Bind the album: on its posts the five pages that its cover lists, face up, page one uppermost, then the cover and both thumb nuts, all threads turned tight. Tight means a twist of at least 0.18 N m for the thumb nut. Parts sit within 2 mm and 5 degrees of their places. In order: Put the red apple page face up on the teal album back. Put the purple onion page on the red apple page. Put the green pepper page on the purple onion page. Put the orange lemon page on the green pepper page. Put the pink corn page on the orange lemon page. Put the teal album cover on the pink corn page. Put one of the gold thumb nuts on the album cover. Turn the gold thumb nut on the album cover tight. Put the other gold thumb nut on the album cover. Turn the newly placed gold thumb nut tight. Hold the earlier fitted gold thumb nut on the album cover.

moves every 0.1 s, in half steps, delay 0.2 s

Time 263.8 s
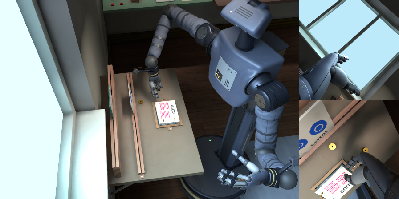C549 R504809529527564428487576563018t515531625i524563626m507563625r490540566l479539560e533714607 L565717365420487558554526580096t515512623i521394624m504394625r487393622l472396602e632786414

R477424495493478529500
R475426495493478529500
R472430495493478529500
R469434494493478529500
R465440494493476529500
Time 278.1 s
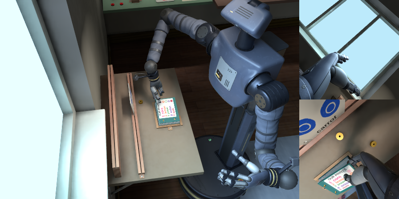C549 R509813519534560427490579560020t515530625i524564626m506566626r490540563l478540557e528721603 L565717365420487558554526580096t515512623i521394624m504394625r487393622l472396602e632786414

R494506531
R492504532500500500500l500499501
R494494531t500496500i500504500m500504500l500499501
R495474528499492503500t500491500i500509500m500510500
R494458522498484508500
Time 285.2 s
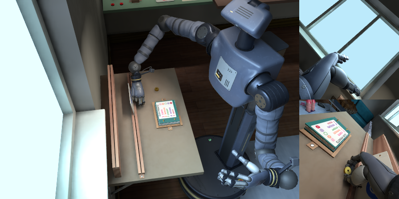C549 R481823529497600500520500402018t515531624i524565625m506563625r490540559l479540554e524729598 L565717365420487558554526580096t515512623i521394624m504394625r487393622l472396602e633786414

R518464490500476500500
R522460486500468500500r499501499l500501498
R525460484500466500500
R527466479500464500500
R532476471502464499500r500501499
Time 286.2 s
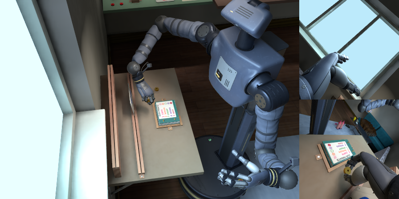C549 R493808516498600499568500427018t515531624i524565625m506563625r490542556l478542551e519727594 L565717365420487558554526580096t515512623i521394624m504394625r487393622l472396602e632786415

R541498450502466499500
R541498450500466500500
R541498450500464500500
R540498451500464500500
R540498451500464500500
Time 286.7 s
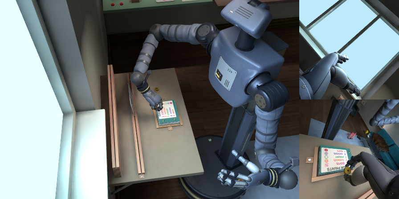C549 R504808502499600499589500454018t515531624i524565625m506563625r490542556l478542551e512733583 L565717365420487558554526580096t515512623i521394624m504394625r487393622l472396602e633786414

R537498455501468497500e467518422
R533500460502472499500
R523500471500480500500
R516500484500488500500
R508500493
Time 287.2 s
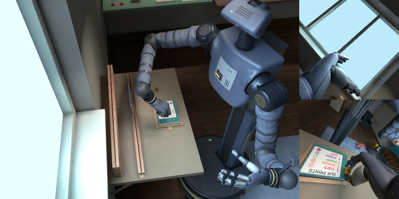C549 R513807489500600500599500483018t515531624i524565625m506563625r490542556l478542551e505738568 L565717365420487558554526580096t515512623i521394624m504394625r487393622l472396602e632786415

R504502500500498500500
hold
hold
Ri498491497r500501500
hold
hold
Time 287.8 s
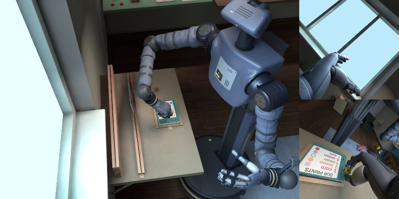C549 R514807488500600499599500487018t515531624i524565625m506563625r490542556l478542551e504739564 L565717365420487558554526580096t515512623i521394624m504394625r487393622l472396602e632786415

R503510501
R503520501
R501526502
R501530502
R504526503
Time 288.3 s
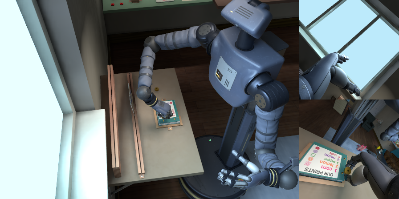C549 R514809488500600500599500487018t515531624i524564625m506563625r490543556l478542551e504740564 L565717365420487558554526580096t515512623i521394624m504394625r487393622l472396602e632786415

R504520503m500496499
R503514501
R503512501
hold
hold
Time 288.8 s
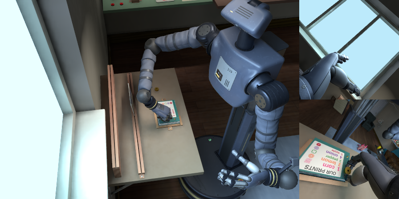C549 R514815488500600499599500487018t515531624i524564625m506564625r490543556l478542551e505743563 L565717365420487558554526580096t515512623i521394624m504394625r487393622l472396602e632786415

R503502501500522500500t502515495m500495498
R503502501500548500500t502516495i499490497
R504502503499576503500
R504502503499596503500e525490559
R503502501500598500500
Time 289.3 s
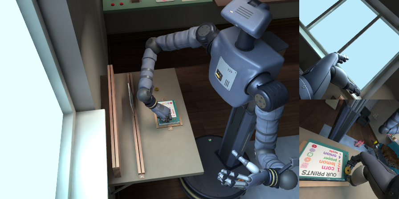C549 R514816488500600500595500470018t514531624i524564625m506563625r490543556l478542551e507743567 L565717365420487558554526580096t515512623i521394624m504394625r487393622l472396602e632786415

R503502501500592500500
R503502501498582501500
R503502501498574501500
R503502501500568500500
R504502498500566500500
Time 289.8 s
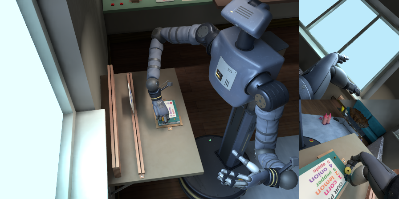C549 R514816488499600500539500408018t514531624i524564625m506563625r490543556l478542551e516739584 L566717365420487558554526580096t515512623i521394624m504394625r487393622l472396602e632786414

R504502498500566500500
R504502500500568500500
R504504498501576502500
R504502498501586502500
R502502499501598502500t505517495
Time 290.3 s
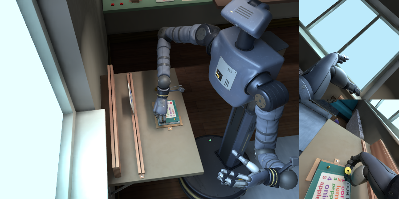C549 R514816488500600500476500403018t513530624i524564625m506563625r490543556l478542551e525745590 L565717365420487558554526580096t515512623i521394624m504394625r487393622l472396602e632786414

R502502499501604502500
R502502499501608502500e548600417
R501502497501608502500
R501502497503606501500
R502502499502602499500t503513496i498493498m500497499e541574378
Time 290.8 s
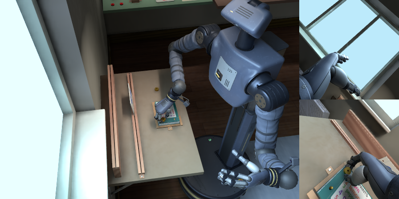C549 R514816488500600500408500460018t514530624i524563625m506563625r490543556l478542551e541767581 L566717365420487558554526580096t515512623i521394624m504394625r487393622l472396602e633786414

R502502499502584499500t501505499i499498500m500499500
R502502499503560501500t500499500i500501500m500501500
R503502501503532501500t500498500i501502500m500502500
R503502501502510499500t501497500i501503500m500503500
Rt501496500i500504500m500504500
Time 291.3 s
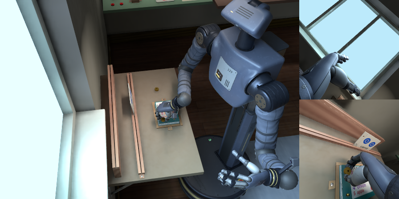C549 R514816488500600500409500541020t513529624i524564625m506564625r490543556l478542551e554784558 L566717365420487558554526580096t515512623i521394624m504394625r487393622l472396602e633786414

Rt502496500i500504500m500505500r500498503l500498504
Ri499503500r500497504l500499503
R503502501500498500500r500498506l501498506
R503500501500484500500l500499503
R502500504500466500500i500501500l500500503
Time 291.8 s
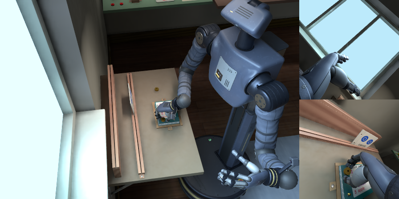C549 R514816488500600500411500545031t514524624i524569625m506569625r490541559l478540553e554784556 L565717365420487558554526580096t515512623i521394624m504394625r487393622l472396602e633786414

R500502504500434500500r500500502l500500502e450464559
R499502503500406500500r500500502
R501500502500394500500r500500502
R504502503500392500500r500500502l501500501e427410587
R504502503498390501500
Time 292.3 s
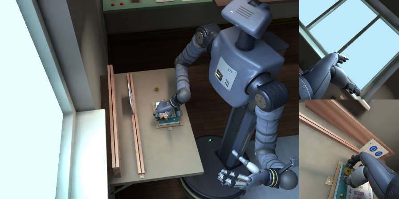C549 R514816488500600501400500498032t515523624i524570625m506570625r490540564l478540558e547777570 L566717365420487558554526580096t515512623i521394624m504394625r487393622l472396602e632786414

R504500503497392499500l500500501
R504500503499400498500r500500501
R501500502499406498500
R501502502497414499500
R501500502497422499500
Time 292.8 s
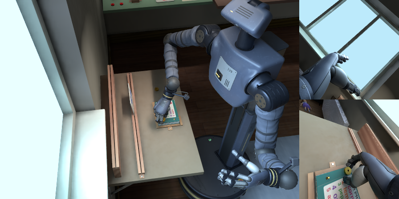C549 R514816488499600502448501415032t515523624i524570625m506570625r490540566l478540559e531752590 L565717365420487558554526580096t515512623i521394624m504394625r487393622l472396602e632786415

R501500502497428499500e435454465
R498500501500428500500
R498500501500428500500
R504500498499426498500
R504500498500414500500
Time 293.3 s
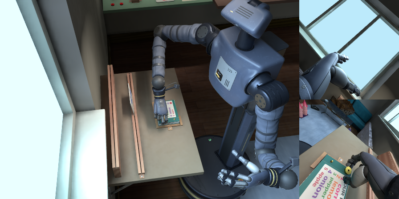C549 R514816489499600501520501402032t515523624i524570625m506570625r490540566l478540559e517738587 L565717365420487558554526580096t515512623i521394624m504394625r487393622l472396602e633786415

R504500500500400500500
R504500500499394498500
R504500498499392498500
R503500501500390500500e460512388
R503502501501390502500t500502500i500498500m500498500
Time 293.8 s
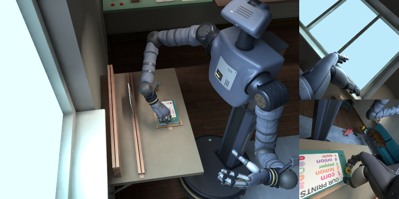C549 R514816488499600499587500451032t515523624i524570625m506570625r490540566l478540559e507739572 L565717365420487558554526580096t515512623i521394624m504394625r487393622l472396602e632786415

R503502501501390502500t500510500i500495500m500496500e471500388
R503502501503392501500m500496500
R503500501503410501500t500504500i500495500m500496500
R504502503501436502500t500497500i500495500m500496500
R504502503501482502500t500503499i500499500m500499500
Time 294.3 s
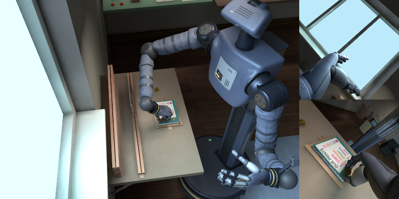C549 R514816488501600498587500550023t515529625i524566625m506567625r490540566l478540559e499740548 L565717365420487558554526580096t515512623i521394624m504394625r487393622l472396602e632786415

R502502504501528502500t501511498i499498499m500497499r500500498l501500499 L504500503
R501502502501566502500t501517496i499495498m500494498r500500497l501500497e505506527
R502502504500592500500t501512497i499495498m500495498
R504502503500606500500t502512496i499494498m500494497r500500497e515504565
R504502503500608500500t502513496i499493498m500493497r500500497l500500498
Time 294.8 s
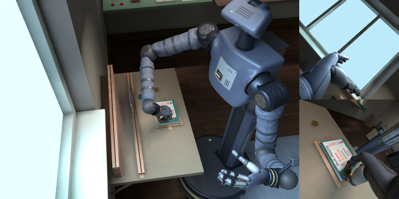C549 R514816488500600499586500551019t515531624i524564625m506566625r490540565l479540558e499740547 L565717365420487558554526580096t515512623i521394624m504394625r487393622l472396602e632786415

R504502503498608501500t502515495i499492498m500492497l500500498
R504502503498606501500r500500497l501501498
R503502501500606500500l501501498e528492564
R503502501500604500500t502513496i498493498m500493497r500501497l500501498
R503502501498596501500t502511497i498494498m500494498l500500498
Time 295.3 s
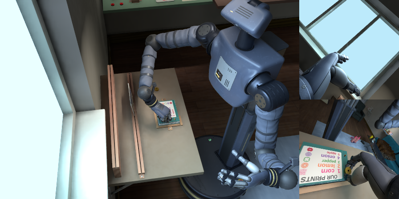C549 R514816488500600499589500454018t514531624i524564625m506565625r490540561l479540555e507740571 L565717365420487558554526580096t515512623i521394624m504394625r487393622l472396602e632786414

R503502501498586501500t502510497i498495498r500501498l500500498
R503502501500578500500t502509497m499495498r499501498l500501498e527516524
R503502501500574500500
R503502501501572502500r499501499
R503502501501572502500
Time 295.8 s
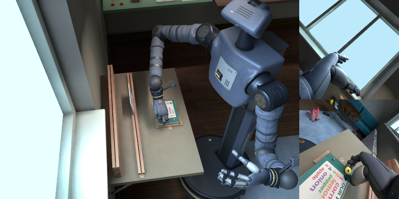C549 R514816488500600500522500402019t515531624i524564625m506565625r490541557l479541551e517738587 L566717365420487558554526580096t515512623i521394624m504394625r487393622l472396602e632786414

R502502499500578500500
R502500499500586500500
R502500499501594502500
R500502500499602503500t500510498m501496499r500501499
R500500500499608503500t500512497i499494499
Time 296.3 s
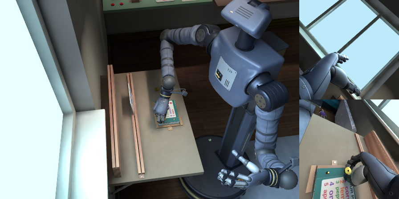C549 R514816488501600501451501413019t516531624i524564625m505565624r490542556l478542551e529750590 L565717365420487558554526580096t515512623i521394624m504394625r487393622l472396602e632786414

R500500500501608502500t500514496i499493498m500495498
R500502500503608501500t501516495m500494498
R498502501503606501500t501514496i499494498m500495498e541576378
R501500502503588501500t501506499i499498500m500498500
R500500500503564501500t500499500i500501500m500501500
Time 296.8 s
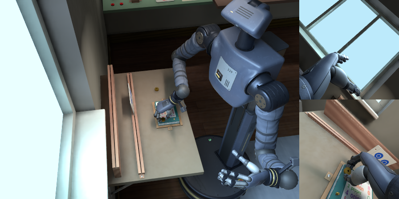C549 R514816488501600500400501495018t515530624i524563625m506564624r490543556l478542551e546776572 L566717365420487558554526580096t515512623i521394624m504394625r487393622l472396602e632786414

R502502499503536501500t500498500i500502500m500502500
R502502499501512502500t501497500i500503500m500503500
Rt501496500i500504500m500504500
hold
Rt500497500r500499502l500499501
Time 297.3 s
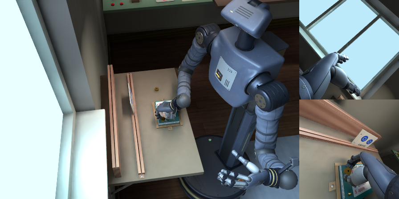C549 R514816488500600501411500545023t515528624i524566625m506566625r490543556l478542551e553784556 L565717365420487558554526580096t515512623i521394624m504394625r487393622l472396602e632786414

Ri500501500r500498506l500498505
Ri500501500m500501500r500499504l500499504
Rr500498504l500500504
R501502502r500499505l501499504
hold
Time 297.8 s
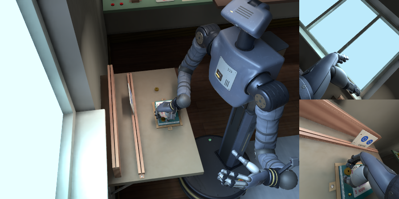C549 R514816488500600501411500545031t515524624i524569625m506570625r490541560l478540554e553784556 L565717365420487558554526580096t515512623i521394624m504394625r487393622l472396602e632786415

Rr500501503l501499503
Rr500500502
R503502501500494500500r500500501
R504502503500480500500r500500501
R503502505500458500500e464478535
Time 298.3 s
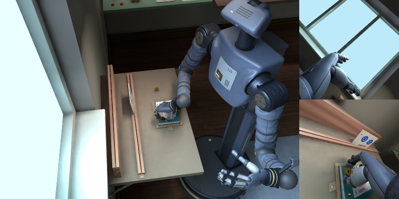C549 R514816488500600501411500545031t515524624i524570625m506570625r490540565l479539559e553784556 L565717365420487558554526580096t515512623i521394624m504394625r487393622l472396602e632786414

R502502504500424500500
R501502502500400500500
R504502503500394500500e431418590
R503500501498392501500
R503500501499390498500
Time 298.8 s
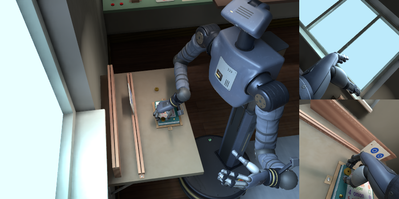C549 R514816488500600501400500492031t515524624i524570625m506570625r490540566l479539559e545775573 L565717365420487558554526580096t515512623i521394624m504394625r487393622l472396602e632786414

R504500503499394498500
R502500504497402499500
R503502501497408499500
R500500500497418499500
R500500500497426499500
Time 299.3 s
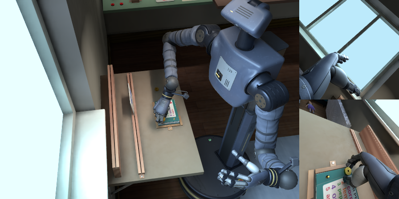C549 R514816489499600502453501412031t515524624i524570625m506570625r490540566l479539559e529750590 L565717365420487558554526580096t515512623i521394624m504394625r487393622l472396602e632786415

R501500502499428498500e435456460
R501500502500430500500
R499500498500430500500
R504500498499428498500
R505498497499416498500
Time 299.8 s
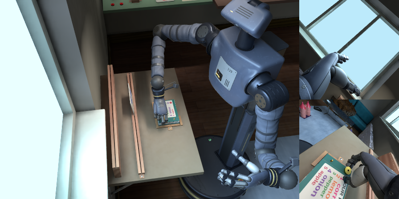C549 R514816489499600500523501403031t515524624i524570625m506570625r490540566l479539559e516736586 L565717365420487558554526580096t515512623i521394624m504394625r487393622l472396602e632786415

R504500500500402500500
R504500498500394500500
R504502498500392500500e456516394
R504502500500392500500
R503500501502392499500t500503500i500498500m500497500
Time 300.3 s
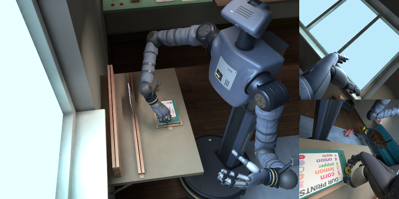C549 R514816489499600499588500452031t515524624i524570625m506570625r490540566l479539559e507739571 L565717365420487558554526580096t515512623i521394624m504394625r487393622l472396602e632786415

R504500503503390501500t500505500i500491500m500495500e472502390
R503502501501394502500
R503502501501412502500t500504500i500496500m500495500
R503502501501438502500t500504500i499502500m500495500
R501502502501486502500t500501500i499499500m501500500
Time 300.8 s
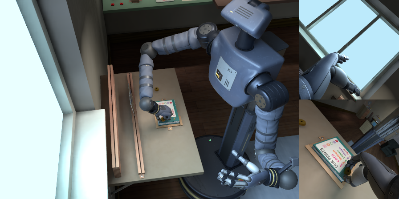C549 R514816489501600498587500550023t515528624i524564625m506566625r490540566l479539559e499739548 L565717365420487558554526580096t515512623i521394624m504394625r487393622l472396602e632786414

R503502501501532502500t500506498i499495499m500499499r500500499e500500500
R504502503501570502500t500511497i499491498m500496498r500500497l500500497
R502502504500594500500t501512497i499493498m499495498l501500497
R502502504500604500500t501512497i499493498m500493498r500500497
R503500501500606500500t502514496i499493498m500492497r500500497l501501498e520502571
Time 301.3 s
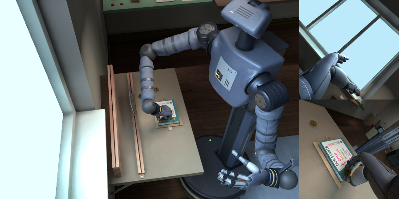C549 R514816488500600499588500548020t515529624i524563625m506565625r490540565l479539559e499739547 L565717365420487558554526580096t515512623i521394624m504394625r487393622l472396602e632786414

R503502501498608501500t503515496i499492498l501500498
R501502502498608501500t503516495m499492497r500500497l500500498
R502502504500606500500t502513496i499493498m499493497r500500497l500500498e530490568
R502502504500602500500t502515496i498492498m499492497l500500498
R501502502499592503500t502515495i498491497r500501497l500501498
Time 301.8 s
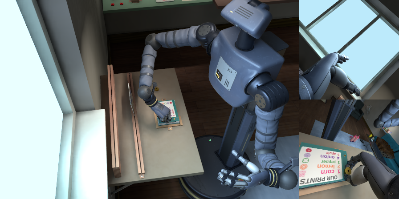C549 R514816488500600500587500451018t515530624i524562625m507565625r490540561l479539555e507739571 L565717365420487558554526580096t515512623i521394624m504394625r487393622l472396602e632786414

R501502502499582503500
R503502501501576502500m500491497l500501499e527516524
R503502501501572502500
R503502501500570500500t501513496i499491497m500492497r499501499l500501499
R501502502500572500500t501510497i499493498m500494497
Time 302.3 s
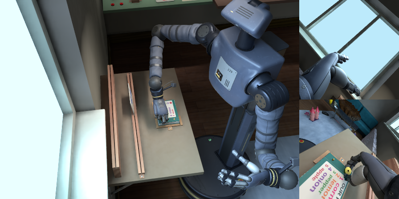C549 R514816489500600500521500402018t515531624i524563626m506565625r490541557l479541552e516737586 L566717365420487558554526580096t515512623i521394624m504394625r487393622l472396602e632786414

R501502502501578502500r500502499l500501499
R503502501501584502500i498494498m500494498
R501502502499594503500
R501500502499604503500
R501500502501608502500
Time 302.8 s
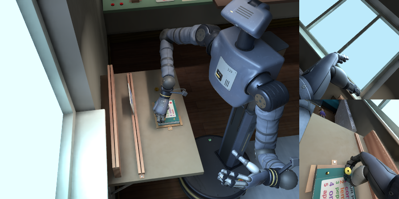C549 R514816489500600501451501413019t515529624i524562625m506564625r490542556l478542551e528749590 L565717365420487558554526580096t515512623i521394624m504394625r487393622l472396602e632786414

R500502500501608502500t501513496
R500502500501606502500t502515496i499493498m499494497e543592390
R501500502503604501500t501514496i499494498
R503500501503588501500t501506499i500497499m500498499
R503500501503566501500t500499500i500501500m501501500e515534414
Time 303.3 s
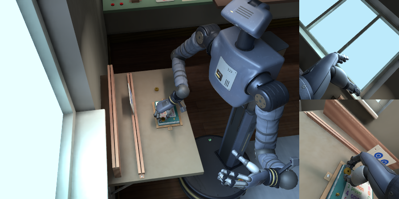C549 R514816489500600500400500495019t515529624i524562625m506563625r490543556l478542551e544774573 L565717365420487558554526580096t515512623i521394624m504394625r487393622l472396602e632786414

R503500501502536499500t500498500i500502500m501502500
R503500501500512500500t500497500i499503500m500503500
Rt500496500i499504500m500504500
R503502501t500496500i500506500m500504500r500500503l500499503
Rt500498500r500499504
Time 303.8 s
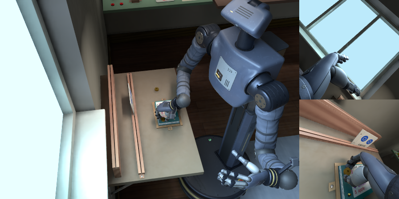C549 R514816489501600500411500545023t515527624i524564625m507566625r490543556l478542551e551783557 L565717365420487558554526580096t515512623i521394624m504394625r487393622l472396602e632786415

Ri500503500r500498507l501498506
R501502502500486500500l500499504
R501504502500470500500r499501503l500500503
R501504502500440500500r500500502l500500502
R503502501500410500500r500500502e443446579
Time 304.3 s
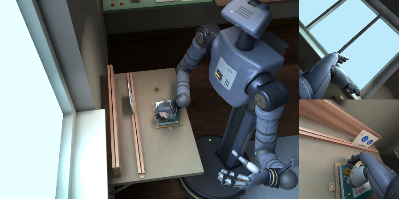C549 R514816488501600500409500541031t515523624i524570625m506570625r490541562l478540556e551783558 L565717365420487558554526580096t515512623i521394624m504394625r487393622l472396602e632786415

R504500503500396500500r500499503
R504502503500392500500r500499501l501500501
R503502501498390501500r500499501e428402573
R504500503497390499500
R504500503499396498500l500499501
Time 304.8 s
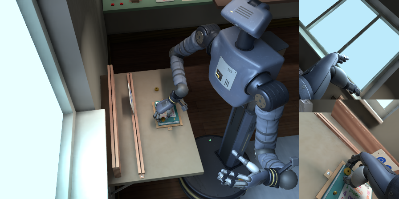C549 R514816489500600502407501463031t515523624i524570625m507570625r490541566l478540558e539767580 L565717365420487558554526580096t515512623i521394624m504394625r487393622l472396602e632786414

R504500503499404498500
R501500502497412499500
R501500502497422499500
R501500502497428499500
R501500502499430498500e440462457
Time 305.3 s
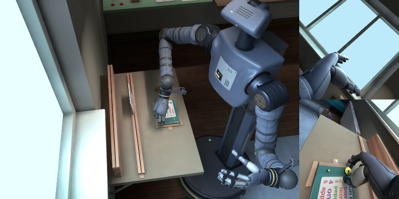C549 R514816489499600501477501403031t515523624i524570625m507570625r490540566l479539560e524744590 L565717365420487558554526580096t515512623i521394624m504394625r487393622l472396602e632786414

R500500500500432500500
R502500499500432500500
R504502500500422500500
R504502500499408498500
R504500498499398498500
